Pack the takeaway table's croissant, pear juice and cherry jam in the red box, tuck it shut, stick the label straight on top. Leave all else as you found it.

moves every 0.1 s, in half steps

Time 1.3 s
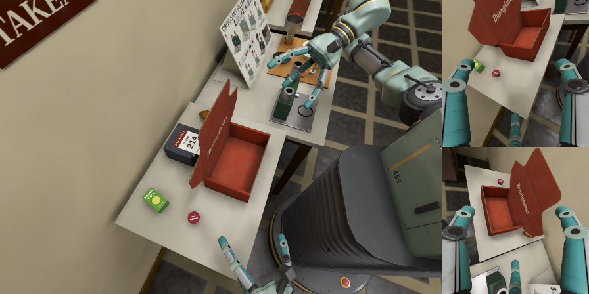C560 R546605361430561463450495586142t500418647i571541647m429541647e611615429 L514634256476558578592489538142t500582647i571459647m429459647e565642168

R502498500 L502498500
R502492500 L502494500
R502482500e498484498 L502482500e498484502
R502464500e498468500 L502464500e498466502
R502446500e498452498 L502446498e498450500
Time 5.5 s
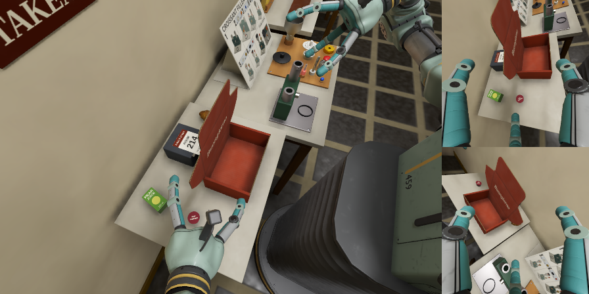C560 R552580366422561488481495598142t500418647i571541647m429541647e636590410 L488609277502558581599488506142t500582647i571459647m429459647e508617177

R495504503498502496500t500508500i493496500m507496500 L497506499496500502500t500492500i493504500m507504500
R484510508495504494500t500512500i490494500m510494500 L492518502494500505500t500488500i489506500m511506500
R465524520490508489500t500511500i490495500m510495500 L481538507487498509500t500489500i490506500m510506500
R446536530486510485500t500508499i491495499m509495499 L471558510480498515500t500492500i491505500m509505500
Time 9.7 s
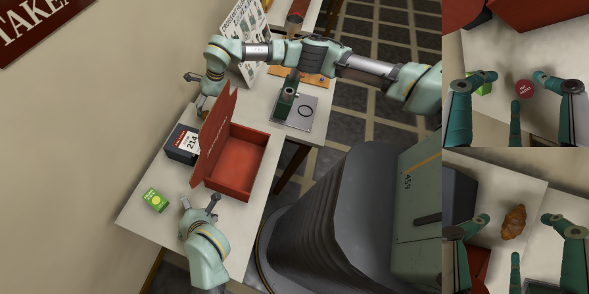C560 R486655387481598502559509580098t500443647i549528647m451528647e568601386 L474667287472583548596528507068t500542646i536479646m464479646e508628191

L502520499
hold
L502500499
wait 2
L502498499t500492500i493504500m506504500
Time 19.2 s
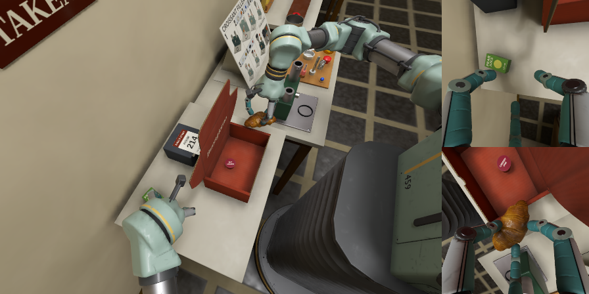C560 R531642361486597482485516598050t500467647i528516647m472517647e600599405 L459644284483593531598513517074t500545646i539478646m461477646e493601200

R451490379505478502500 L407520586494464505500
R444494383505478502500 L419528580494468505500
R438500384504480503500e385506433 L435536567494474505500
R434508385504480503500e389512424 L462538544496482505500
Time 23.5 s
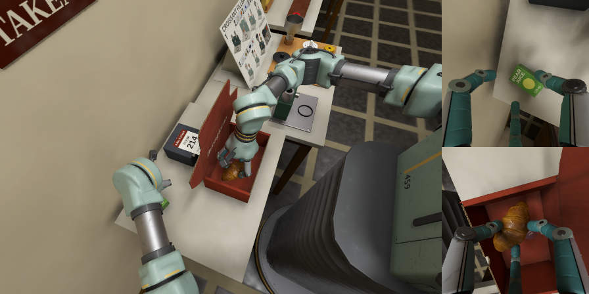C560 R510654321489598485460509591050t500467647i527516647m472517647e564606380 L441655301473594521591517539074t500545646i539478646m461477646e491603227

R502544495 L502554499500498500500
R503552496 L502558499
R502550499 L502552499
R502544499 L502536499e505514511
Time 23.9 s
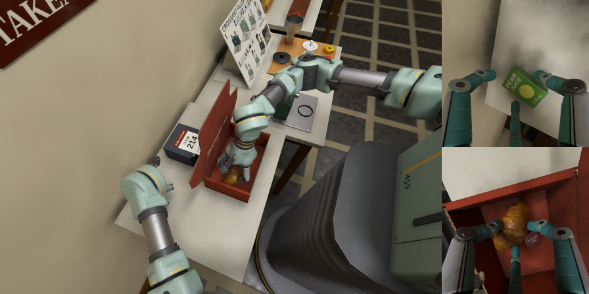C560 R510662320489598485460509591050t500467647i527516647m472517647e565611379 L440665301474594521590517540074t500545646i539478646m461477646e493608228

R502532499 L503520501e502502508
R502522499
R502512499
L502498499
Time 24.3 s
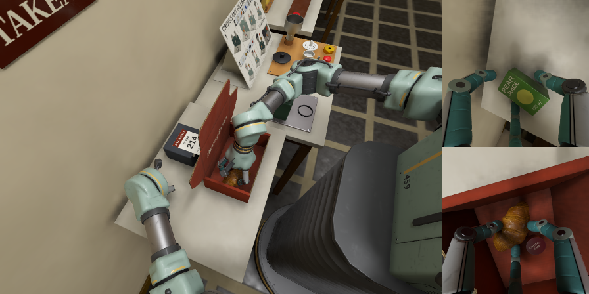C560 R510668320489598485460509591049t500467647i527516646m472517647e566614378 L440668301473594521590517540074t500545646i539478646m461477646e493609228

hold
R503498501
hold
hold
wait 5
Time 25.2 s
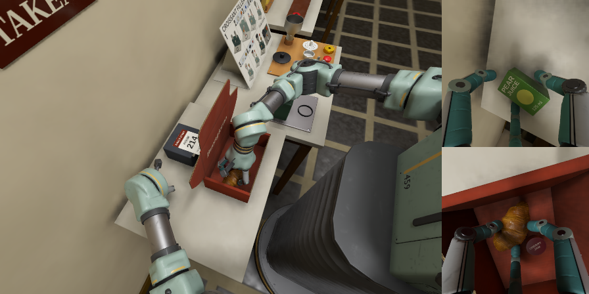C560 R510668320489598485460509591049t500467647i527516646m472517647e566614378 L440669301473594521590517540074t500545646i539478646m461477646e493609228

hold
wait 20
Lt500499500i499501500m501501500
R502496499t500499500i502501501m499500500 Lt500490500i491505500m508505500
Rt500491500i510506501m491504500 Lt500488500i490506500m510506500
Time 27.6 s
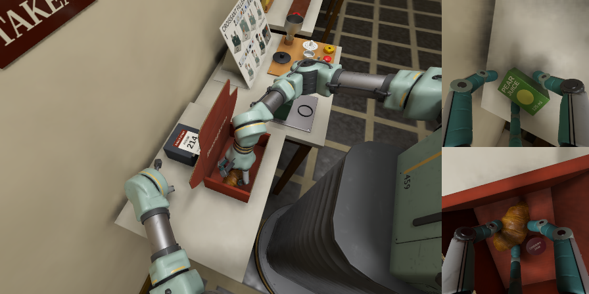C560 R510668320489598485460509591052t500465647i529517647m471518647e566614378 L440669301473594521590517540064t500539647i535480647m465480646e493609228

Rt500483500i516509500m484508500 Lt500488500i490506500m510506500
R502494499t500484499i515509499m485508499 Lt500499500i497502500m503502500
R502492499 Lt500498499i496502499m503502499
R502484499 Lt500494498i493504497m507504497
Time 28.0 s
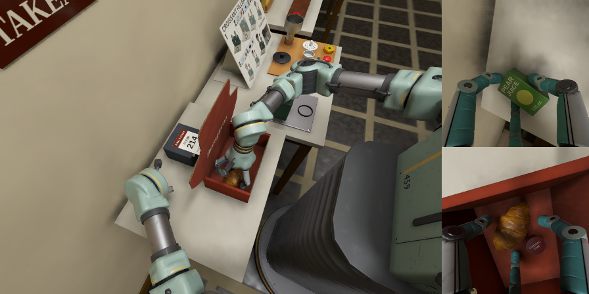C560 R510667320489598485460509591088t500448647i544526646m455526646e566614378 L440669301473594521590517540051t500534646i529484646m471483646e493609228

R503474501t500499500i502501500m498501500 Lt500492498i490505497m510506497
R503458501e494484501 L504492498
R503446501 L504486500t500492498i491505498m510507498
R504446498 L502476499i493504498m509507497
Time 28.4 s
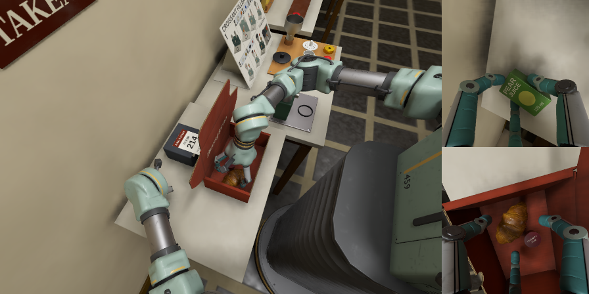C560 R509660320488598485460509591090t500447647i545526647m454526646e565611379 L440668301473594521590517540045t500532646i524486645m473483646e493608228

R506452499500502500500 L502468499t500492498
R511442503497510499500 L502468499t500492498i496502499
R518424509494518496500 L505468497
R527412513490528494500 L511460495502500499500i497501499m509509496
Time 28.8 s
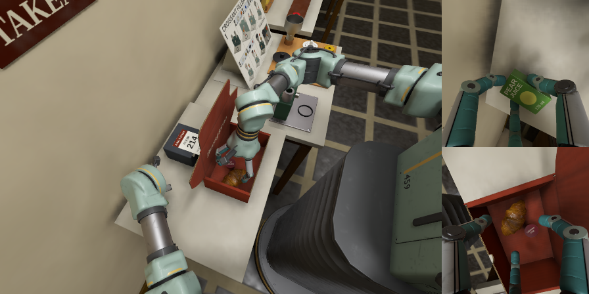C560 R511649321488598484466512593090t500447647i545526647m454526646e565605381 L440663301473594521590517540044t500531646i523487645m473483646e492606227

R536412517487534493500 L515446490
R540418517486540491500e520482526 L526436480505502497500
R543426518486542491500 L537436472506504495500
R542434517487542489500 L547444460510504493500i498501499m508509496
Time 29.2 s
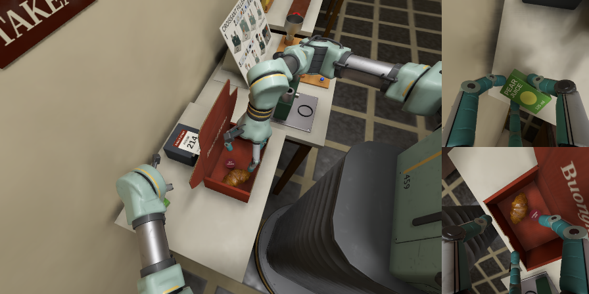C560 R518636324489597478490521597090t500447647i545526647m454526646e568601386 L445653297475594524591514539044t500531646i523487645m473483646e490601220

R540440517487540489500 L556454456512504492500
R539444518487540489500 L562464450512504492500
R537446519486540489500 L565470451511506490500m508510497
R533446521486540489500 L568474454512506492500
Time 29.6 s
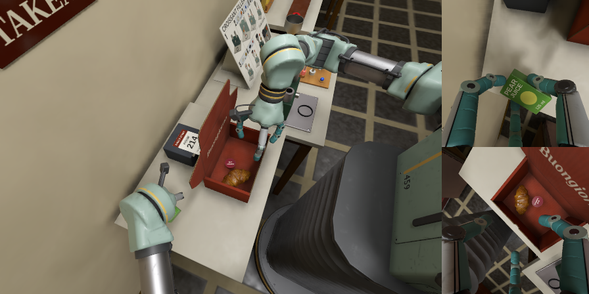C560 R524626327489596473516528595090t500447647i545526647m454526646e573599390 L455647289481593531593507537044t500532646i523487645m472484646e491600206

R528446524486540487500 L570476457512506492500e518514435
R522446525486540487500 L576480463510506493500
R516446528486540487500 L577482470508506494500t500491497i499501500m508510496
R513448529487540489500e515494512 L581482479505504497500
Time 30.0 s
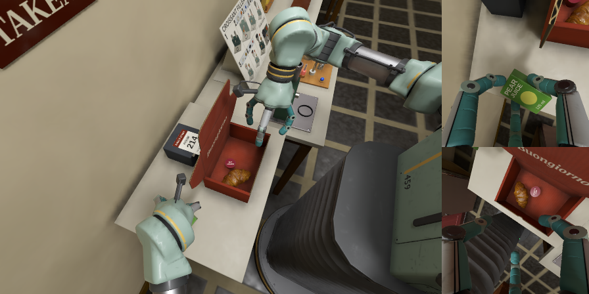C560 R528617331489594468541534585090t500447647i545526647m454526646e576597393 L468644283485591538594501534044t500532646i523487645m472484646e495602195

R508448532487542489500 L582484485504504500500
R501448533487542489500 L585484495
R495448534486540487500 L584486502501504502500
R490448537485540488500 L583488513i500501500
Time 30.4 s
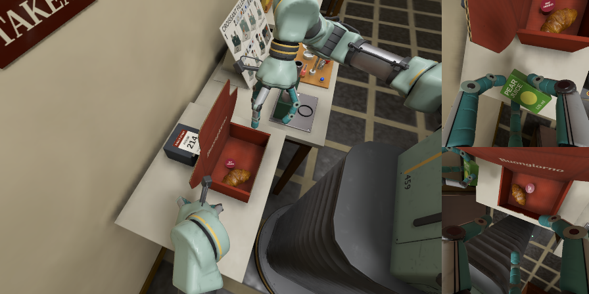C560 R527608337487592463563536569090t500447647i545526647m454526646e578595395 L483642282485591539595502532044t500531646i523487645m472484646e496603190

R483450538485540488500 L578490525499504503500
R478450540486540489500 L573490541497504504500
R473450543487540489500 L567490551496506505500
R469454545486540487500 L560490559495506503500
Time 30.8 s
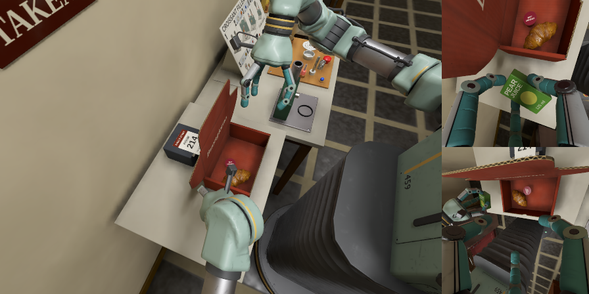C560 R523599344484590458580536548090t500447647i545526647m454526646e579591396 L495641289484591538595504530044t500531646i523487645m472484646e494602197

R466460544486540487500 L553492565495506503500i500500501
R467468542486540487500e491486496 L546492571496506505500
R468474539486540487500e487492493 L540494574496506505500
R469478536486540487500 L537494576496506505500i494503497m508508496
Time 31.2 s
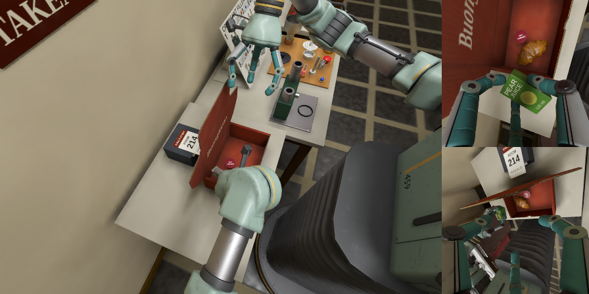C560 R516594352482587455592532524090t500447647i545526647m454526646e578588396 L503640302483592536596508526044t500531646i524487646m472484646e491601213

R470484533487540484500 L533494577495506503500e497492603
R472488533487538484500 L531494578495506503500i498501499m509510496e500486601
R472494533487538484500 L527494578494506505500e502474596
R472496533487538484500 L524494578496506505500e507470593
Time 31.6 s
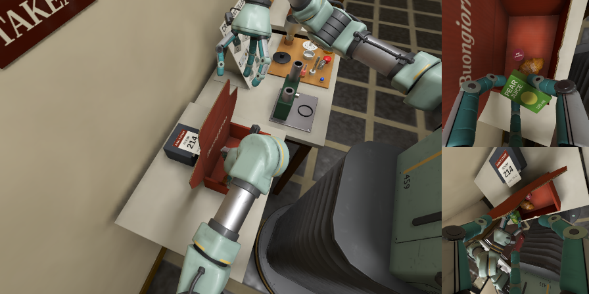C560 R511592358479585452597523499090t500447647i545526647m454526646e577587395 L508640316482593533597511522044t500531646i522487645m472484646e490598231

R472498533487540484500 L524494578496506505500
R473502530487540484500e494492496 L524498578495506503500e515470591
R474504529487538484500 L524502578495506503500e520470591
R474506529488538481500 L524506578495506503500e524482586
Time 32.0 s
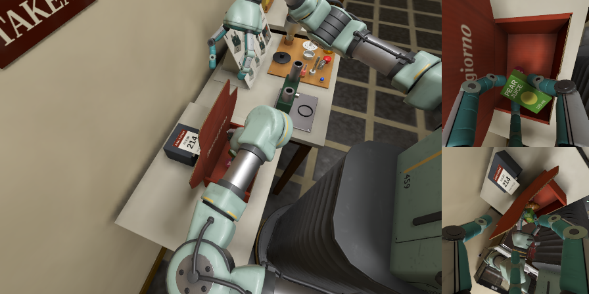C560 R506593364477584451596512474090t500447647i545526647m454526646e576586395 L511641330481593530597513519044t500531646i522487645m472484646e492593247

R474506529488538481500 L523510576496506505500e528494580
R475510526488538481500 L522518574496506505500e530492577
R474512524486538482500 L520528569496504505500e531490574
R474514524486538482500 L517536554496504502500e529506557
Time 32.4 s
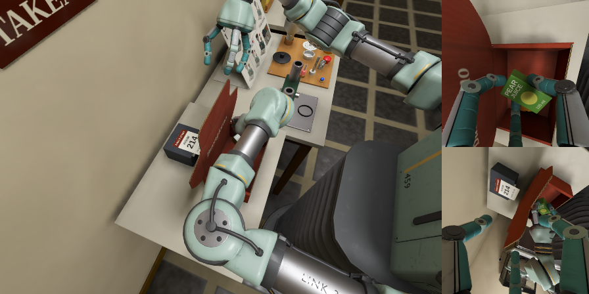C560 R501595370475582449588498452090t500447647i545526647m454526646e574585393 L515645343480594528597516515044t500531646i522487645m472484646e498590261

R474516524486538482500 L513542538
R478512523489534483500 L508534520
R481512519490530485500e492492493 L505526509
R486508512493522490500 L503512501
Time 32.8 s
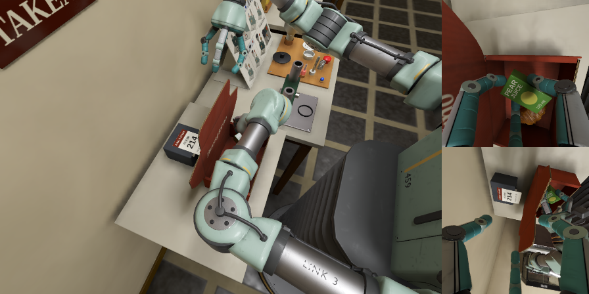C560 R496598374473581449576485436090t500447647i545526647m454526646e572586392 L516652348480594528598516514044t500531646i522487645m472484646e501594266

R493504508495516494500
hold
R500500500499504498500 L503496496498500501500
R501498497
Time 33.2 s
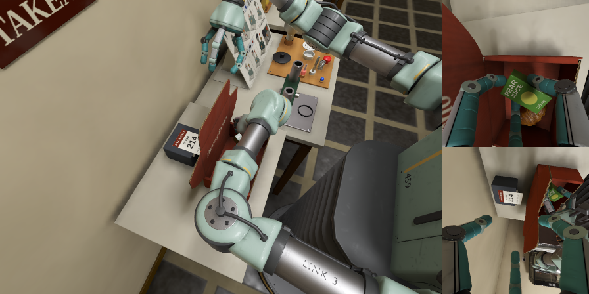C560 R496599375472581449572482432090t500447647i545526647m454526646e572586392 L516652348480594527598517514044t500531646i522487645m472484646e501594267

hold
R502496495
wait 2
R502496495 L500496496
R501496493
hold
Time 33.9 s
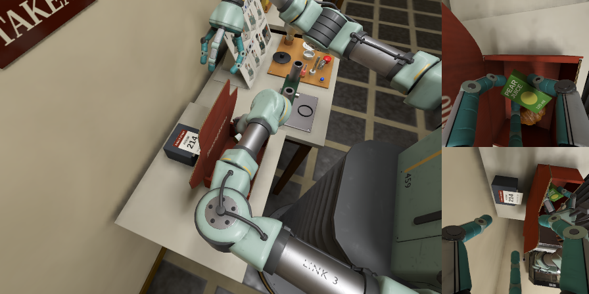C560 R495599375472581449572482432090t500447647i545526647m454526646e572585392 L516652348480594527598517514044t500531646i522487645m472484646e501594267

Li499500500
hold
hold
L501502497
